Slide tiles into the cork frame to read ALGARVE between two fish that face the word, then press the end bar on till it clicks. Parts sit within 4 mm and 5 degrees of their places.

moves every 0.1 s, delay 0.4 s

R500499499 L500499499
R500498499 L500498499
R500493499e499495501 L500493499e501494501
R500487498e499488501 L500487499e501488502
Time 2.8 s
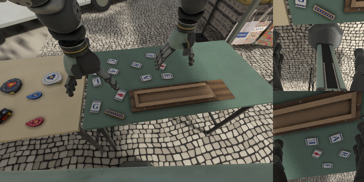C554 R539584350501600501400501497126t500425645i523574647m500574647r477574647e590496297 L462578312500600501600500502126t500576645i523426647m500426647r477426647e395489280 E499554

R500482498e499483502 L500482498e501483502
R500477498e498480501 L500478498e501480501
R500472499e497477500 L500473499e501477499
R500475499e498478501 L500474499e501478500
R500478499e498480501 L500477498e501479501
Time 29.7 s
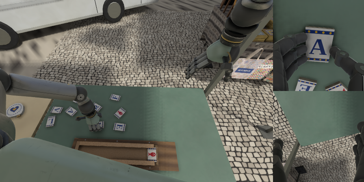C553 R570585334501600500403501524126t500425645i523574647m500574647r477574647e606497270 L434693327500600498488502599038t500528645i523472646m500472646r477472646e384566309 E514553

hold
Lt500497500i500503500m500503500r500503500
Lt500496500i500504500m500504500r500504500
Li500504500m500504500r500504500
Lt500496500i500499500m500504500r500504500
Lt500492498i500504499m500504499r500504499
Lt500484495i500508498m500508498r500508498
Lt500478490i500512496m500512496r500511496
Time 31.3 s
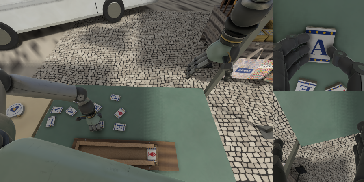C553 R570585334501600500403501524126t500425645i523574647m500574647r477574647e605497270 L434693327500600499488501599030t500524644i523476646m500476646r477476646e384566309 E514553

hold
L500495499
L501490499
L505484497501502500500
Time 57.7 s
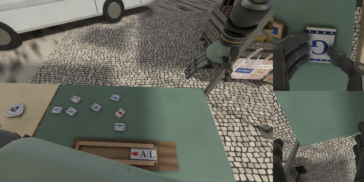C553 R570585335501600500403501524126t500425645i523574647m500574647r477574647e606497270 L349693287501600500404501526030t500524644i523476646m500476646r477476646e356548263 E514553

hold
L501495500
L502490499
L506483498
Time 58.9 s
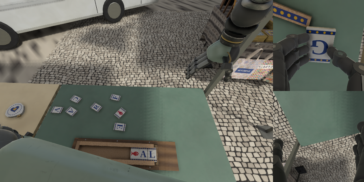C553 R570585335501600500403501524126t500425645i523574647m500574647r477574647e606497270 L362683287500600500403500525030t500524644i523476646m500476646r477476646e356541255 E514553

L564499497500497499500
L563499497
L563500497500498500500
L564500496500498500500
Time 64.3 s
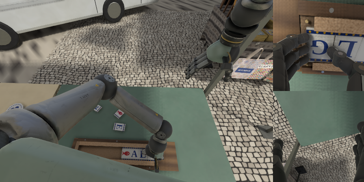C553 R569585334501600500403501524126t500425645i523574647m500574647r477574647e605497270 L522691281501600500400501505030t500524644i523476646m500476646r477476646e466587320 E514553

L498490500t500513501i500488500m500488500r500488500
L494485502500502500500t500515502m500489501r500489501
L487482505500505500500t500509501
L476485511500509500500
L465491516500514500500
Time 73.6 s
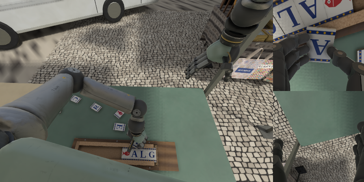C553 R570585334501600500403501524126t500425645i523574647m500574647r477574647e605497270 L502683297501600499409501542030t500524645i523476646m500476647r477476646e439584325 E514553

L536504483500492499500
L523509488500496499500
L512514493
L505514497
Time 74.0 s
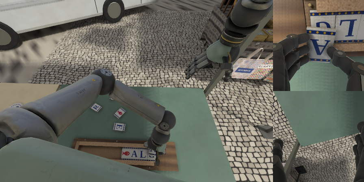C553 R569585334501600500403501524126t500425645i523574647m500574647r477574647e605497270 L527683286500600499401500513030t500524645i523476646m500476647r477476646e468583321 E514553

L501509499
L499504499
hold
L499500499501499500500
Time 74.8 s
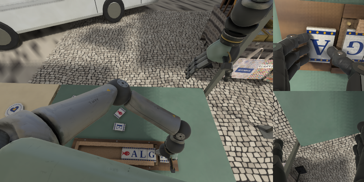C553 R569585334501600500403501524126t500425645i523574647m500574647r477574647e605497270 L539689280501600499400501505030t500524645i523476646m500476647r477476646e480588313 E514553

L491502500
L489502499
L490501499
L489500500
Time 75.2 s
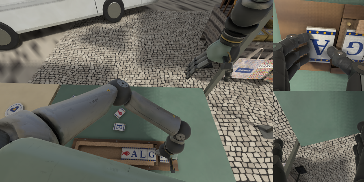C553 R569585334501600500403501524126t500425645i523574647m500574647r477574647e605497270 L539689280501600500400501504030t500524645i523476646m500476647r477476646e480588313 E514553

L489500499
L488500500
L487499500
L485499500
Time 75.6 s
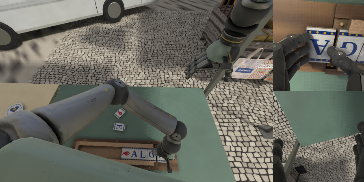C553 R569585334501600500403501524126t500425645i523574647m500574647r477574647e605497270 L535691280501600500400501504030t500524645i523476646m500476646r477476646e477588315 E514553

L483499500e489497506
L483499500
L484500500
L486499499
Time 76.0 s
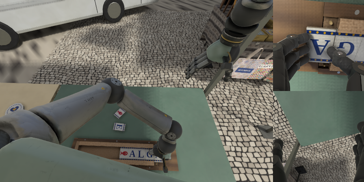C553 R569585334501600500403500524126t500425645i523574647m500574647r477574647e605497270 L531691280501600500400501504030t500524645i523476646m500476646r477476646e473589316 E514553

L490499499
hold
L498499499
hold
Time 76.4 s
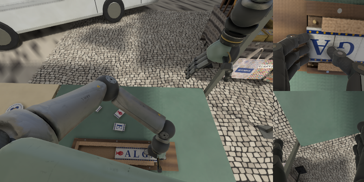C553 R569585334501600500403501524126t500425645i523574647m500574647r477574647e605497270 L524691281501600500400501504030t500524645i523476646m500476646r477476646e468588319 E514553

hold
Lt500485495i500507498m500508498r500508498
L499497500t500496498i500499499m500500499r500500499
L499494500t500509500i500491500m500491500r500491500
L498490500t500513500i500488500m500488500r500488500
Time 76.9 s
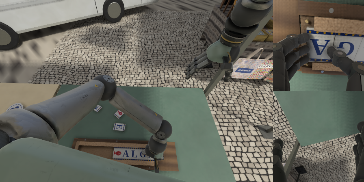C553 R569585334501600500403501524126t500425645i523574647m500574647r477574647e605497270 L521691281501600500400501504030t500524645i523476646m500476646r477476646e466588319 E514553

L494485503500499500500t500514501
L489482508500497500500
L480486515500494500500
L470491522500491500500
L459496530500488500500e452487513
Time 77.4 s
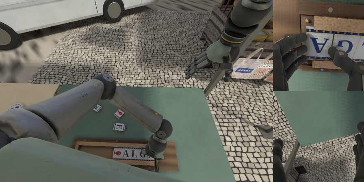C553 R569585334501600500403501524126t500425645i523574647m500574647r477574647e605497270 L521689281501600500400501505041t500529644i523470646m500470646r477470646e465587320 E514553

L451499537500485500500e442485511
L449500539500484500500e437486506
L447499541500484500500e436485501
L446499542500484500500e437483496
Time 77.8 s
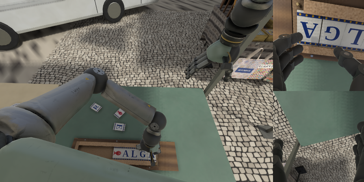C553 R569585334501600500403500524126t500425645i523574647m500574647r477574647e605497270 L513683287501600500400501496055t500537645i523464646m500465646r477465646e455583325 E514553

L447500542500484500500
L449499541500484500500
L446499542500483500500
L448500541500484500500e461486485
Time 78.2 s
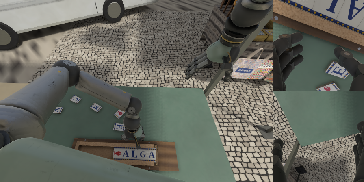C553 R570585334501600500403501524126t500425645i523574647m500574647r477574647e605497269 L492683305501600500404501473055t500537645i523464646m500464646r477465646e429576327 E514553

L448500541500484501500e468486486
L448499541501484501500e473489486
L449499541501484500500e478492487
L449499541500484500500e484494490
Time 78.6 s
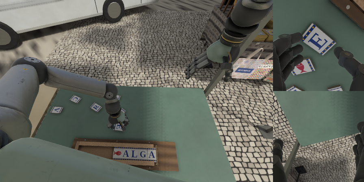C553 R570585334501600500403501524126t500425645i523574647m500574647r477574647e605497269 L468682324501600500414501449055t500537645i523464646m500464646r477465646e404570322 E514553

L450499540500484500500e490497493
L458500533500487500500e496499497
L468499525501490501500e500500500
L478499517501493501500e501500501
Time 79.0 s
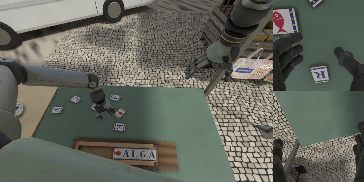C553 R570585334501600500403501524126t500425645i523574647m500574647r477574647e605497269 L445683343501600500428501430055t500537645i523464646m500464646r477465646e391565315 E514553

L487499510500496500500
L495498504500498500500
hold
hold
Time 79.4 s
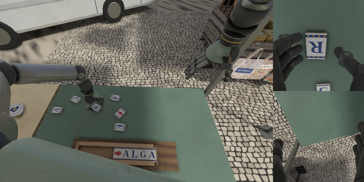C553 R570585334501600500403501524126t500425645i523574647m500574647r477574647e606497269 L426683358501600500444501417055t500537645i523464646m500464646r477465646e388564313 E514553

hold
L501507499t500496500i500503500m500503500r500503500
L503514499t500495500i500505500m500505500r500505500
L504515499t500495500
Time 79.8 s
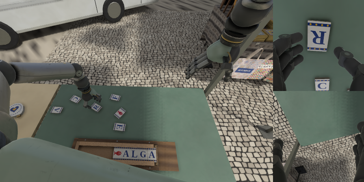C553 R570585334501600500403501524126t500425645i523574647m500574647r477574647e606497269 L423683361501600500448501415055t500537645i523464646m500464646r477465646e388563313 E514553

L503514499t500495500i500505500m500505500r500505500
L502512499t500495500i500505500m500505500r500505500
L501509499t500499500i500500501m500501500r500501500
L500505499t500492498i500503499m500504499r500503499
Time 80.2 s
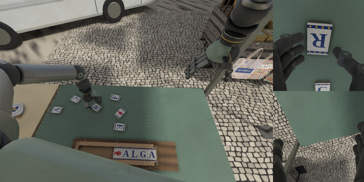C553 R570585334501600500403501524126t500425645i523574647m500574647r477574647e606497269 L423687361501600500447501415049t500534645i523467646m500467646r477468646e389565314 E514553

L500503498t500498500i500501500m500501500r500501500
Lt500495499i500503500m500502500r500502500
L501499499t500491497i500506499m500505499r500505499
Lt500491498
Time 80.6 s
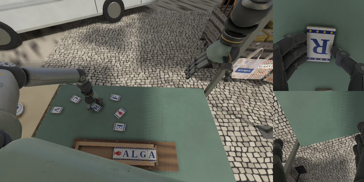C553 R570585334501600500403501524126t500425645i523574647m500574647r477574647e606497269 L424692362501600500447501415041t500531645i523471647m500471646r477471646e392569314 E514553

Lt500495499
Lt500495499m500503500r500503500
Lt500487496i500507499m500507499r500507499
Lt500479492i500511498m500511498r500511498
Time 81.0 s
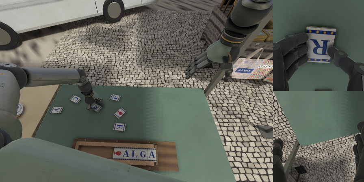C553 R570585334501600500403501524126t500425645i523574647m500574647r477574647e606497269 L424693362501600500447501415032t500524643i523475646m500475646r477475646e392569315 E514553

Lt500478491i500511497m500512497
Lr500511497
hold
L500498498
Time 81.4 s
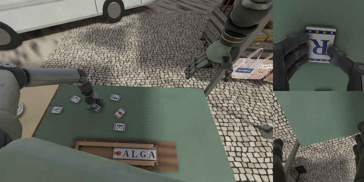C553 R570585334501600500403501524126t500425645i523574647m500574647r477574647e605497269 L424693362501600500447501415031t500524644i523476646m500476646r477476646e392569314 E514553

L500495498
L501492499
hold
L500497499
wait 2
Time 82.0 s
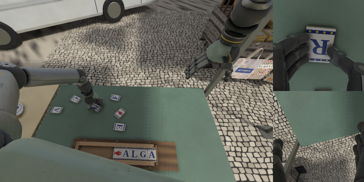C553 R570585334501600500403501524126t500425645i523574647m500574647r477574647e606497269 L424692361501600500447501415030t500524644i523476646m500476646r477476646e392569314 E514553

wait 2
L500494499
L501490498
L506484496501501500500
L512481492500503500500
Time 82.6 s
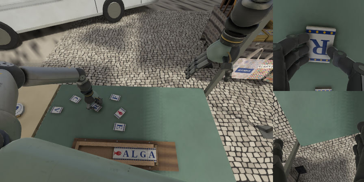C553 R570585334501600500403501524126t500425645i523574647m500574647r477574647e606497269 L424691361501600500447501415030t500524644i523476646m500476646r477476646e391568314 E514553

L521484484500506500500e500490503
L531490477500509500500
L542495469500512500500
L549498465500514501500
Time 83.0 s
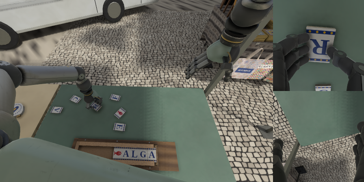C553 R570585334501600500403501524126t500425645i523574647m500574647r477574647e606497269 L425687361501600501447501415030t500524644i523476646m500476646r477476646e390566313 E514553

L554499461500515500500
L557499461500516500500e527507516
L555499461499516500500e533507518
L555499460499516500500e537511517
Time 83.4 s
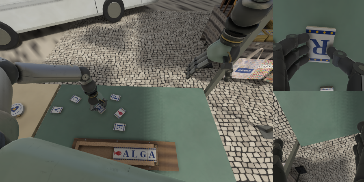C553 R570584334501600500403501524126t500425645i523574647m500574647r477574647e606497269 L437682352501600501436501423030t500524644i523476646m500476646r477476646e390564314 E514553

L555499460500515500500e542513516
L555499460500515500500e548513515
L555499460500516500500e553513513
L554499461500516500500e556512510
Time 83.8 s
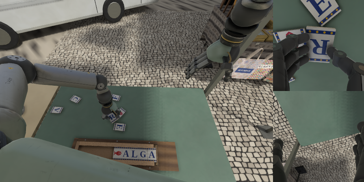C553 R570585334501600500403501524126t500425645i523574647m500574647r477574647e605497270 L461683335501600500420501440030t500524644i523476646m500476646r477476646e401567321 E514553

L554499461500516500500e559514505
L555499461500516499500e562513500
L555499461500515499500e563510496
L554500461500515500500
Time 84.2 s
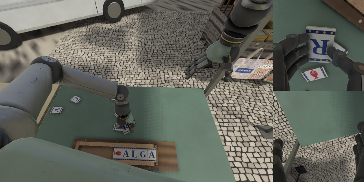C553 R570585334501600500403501524126t500425645i523574647m500574647r477574647e605497269 L485683318501600500408501461030t500524644i523476646m500476646r477476646e421573327 E514553

L552500462500514500500
L551499463500512500500
L542501469500508500500
L534504475500505499500
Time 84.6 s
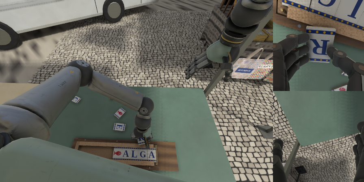C553 R569585334501600500403501524126t500425645i523574647m500574647r477574647e605497269 L510682301501600500401501484030t500524644i523476646m500476646r477476646e448578327 E514553

L522510483500503499500e525505485
L513515489
L505513496
L500509498
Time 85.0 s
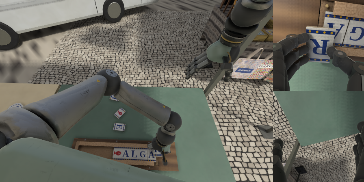C553 R569585334501600500403501524126t500425645i523574647m500574647r477574647e605497270 L531683285500600500400500501030t500524644i523476646m500476646r477476646e472583320 E514553

hold
hold
L499499500
hold
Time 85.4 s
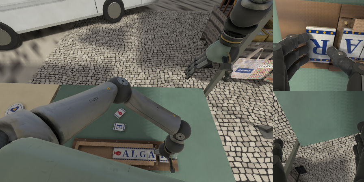C553 R569585334501600500403501524126t500425645i523574647m500574647r477574647e605497270 L538689280501600500400501504030t500524644i523476646m500476646r477476646e480586314 E514553

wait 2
L498499500
L497500500
hold
L498499499
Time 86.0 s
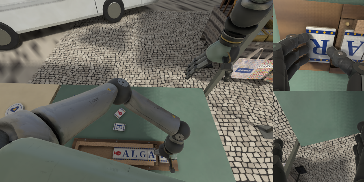C553 R569585334501600500403500524126t500425645i523574647m500574647r477574647e605497270 L538690280501600500400501504030t500524644i523476646m500476646r477476646e480587314 E514553

hold
hold
L498500499
L497501499
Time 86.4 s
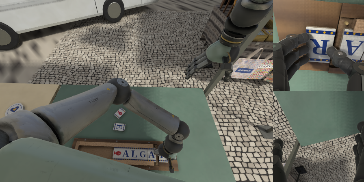C553 R569585334501600500403501524126t500425645i523574647m500574647r477574647e605497270 L538690280501600500400501504030t500524644i523476646m500476646r477476646e479587314 E514553

L496502500
L496502500500501500500
L494501499
L491500499
L490500500
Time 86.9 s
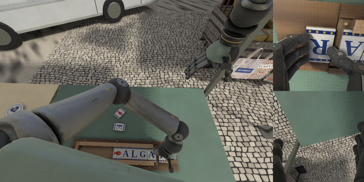C553 R569585334501600500403501524126t500425645i523574647m500574647r477574647e605497270 L537690280501600500400501504030t500524644i523476646m500476646r477476646e479587314 E514553

L489499500
L487499500
L486499500
L485500500
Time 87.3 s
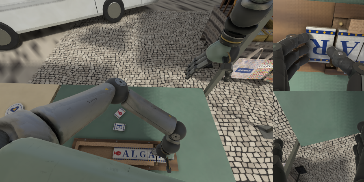C553 R569585334501600500403500524126t500425645i523574647m500574647r477574647e605497270 L535691280501600500400501505030t500524644i523476646m500476646r477476646e477587315 E514553

L485500500
L483499500
L483499499
L486499500
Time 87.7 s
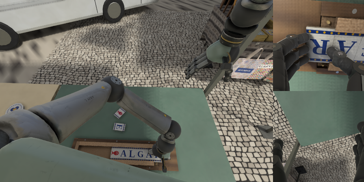C553 R569585334501600500403500524126t500425645i523574647m500574647r477574647e605497270 L530691281501600500400501505030t500524644i523476646m500476646r477476646e473587317 E514553

L490499500
hold
L498499499
hold
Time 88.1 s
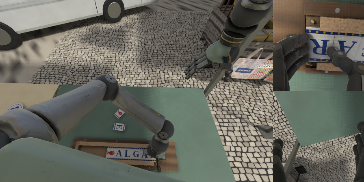C553 R569585334501600500403501524126t500425645i523574647m500574647r477574647e605497270 L523691281501600500400501505030t500524644i523476646m500476646r477476646e468588319 E514553

hold
L499498499t500481493i500509497m500510497r500509497
L499497499t500494498i500501499m500501499r500501499
L499494499t500508500i500492500m500492500r500492500
L498490500t500514501i500488500m500489500r500489500e501492504
L494485502500501500500m500489501r500489501
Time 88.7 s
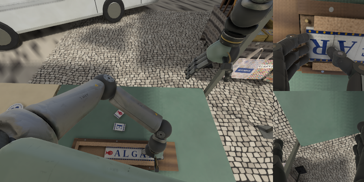C553 R569585334501600500403501524126t500425645i523574647m500574647r477574647e605497270 L521691281501600500400501505030t500524644i523476646m500476646r477476646e466588320 E514553

L487482504500503500500
L476485509500506500500
L465491514500509500500m500499500r500499500
L453496520500513500500e455484515
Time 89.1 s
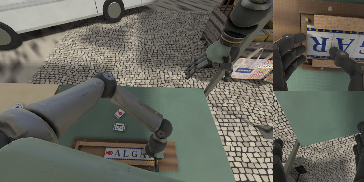C553 R569585334501600500403501524126t500425645i523574647m500574647r477574647e605497270 L521688281501600500400501505045t500531644i523468646m500468646r477468646e466586321 E514553

L443499523500515500500e445481514
L439499524500516500500e437479510
L439499524500517500500e434480503
L438499526500517500500e428482495
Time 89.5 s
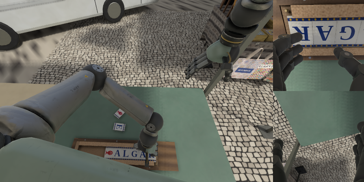C553 R569585334501600500403500524126t500425645i523574647m500574647r477574647e605497270 L509683286501600500401501516055t500537645i523464646m500464647r477464647e457581326 E514553

L439500525499517500500e425486486
L439500525500517500500e423490476
L440499526500517499500e430488470
L438499526500517500500e436488465
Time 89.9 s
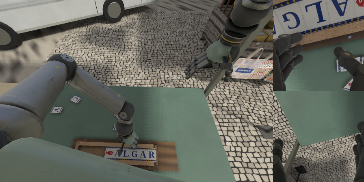C553 R570585334501600500403501524126t500425645i523574647m500574647r477574647e605497269 L483683298501600500408501540056t500537645i523464646m500464647r477464647e431572329 E514553

L438500526500517500500e447488464
L438500526500518500500
L439499527501518500500
L441499526501517500500e470490469
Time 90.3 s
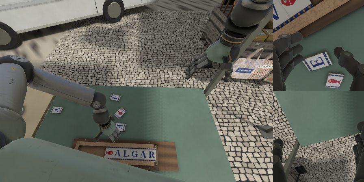C553 R570585334501600500403501524126t500425645i523574647m500574647r477574647e606497269 L456683310501600499421501562056t500537645i523464646m500464647r477464647e399566320 E514553

L439500526500517500500
L440500525500517500500
L440499526501517500500
L441499525501517500500
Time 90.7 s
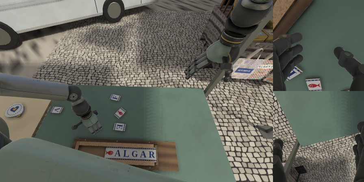C553 R570585334501600500403501524126t500425645i523574647m500574647r477574647e606497270 L429683322501600499440501580056t500537645i523464646m500464647r477464647e378560304 E514553

L440499526501517501500
L439499526500517501500
L439499526500517500500
L440499526500517500500
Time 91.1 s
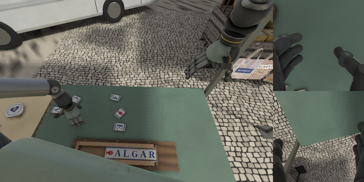C553 R570585334501600500403501524126t500425645i523574647m500574647r477574647e606497270 L402683334501600499462501593056t500537645i523464646m500464647r477464647e369557293 E514553

L443499524501516501500
L451499521501514501500
L461498516501511501500
L474498510500507501500
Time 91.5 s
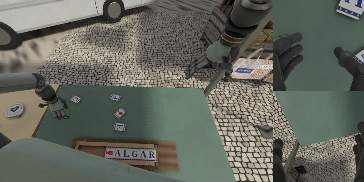C553 R570585334501600500403501524126t500425645i523574647m500574647r477574647e606497270 L375683346501600498487502599056t500537645i523464646m500464647r477464647e369557293 E514553

L484498506500504500500
L493499502
L498499499501501501500
hold
